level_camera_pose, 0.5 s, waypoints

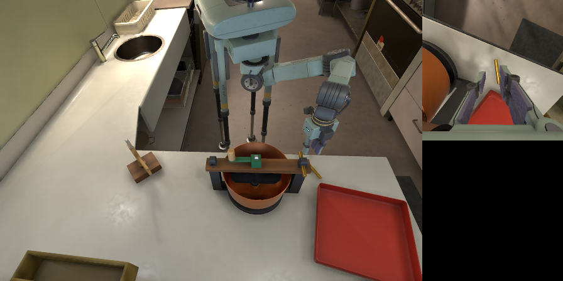R 284 667 472, 0 100 0, 97 0 25, 28. Base. Camera 1672, -9 77 63, 99 12 0
R571667368500600500597500525028 B500500500

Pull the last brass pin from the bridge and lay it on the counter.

R559646358501600499600499497028
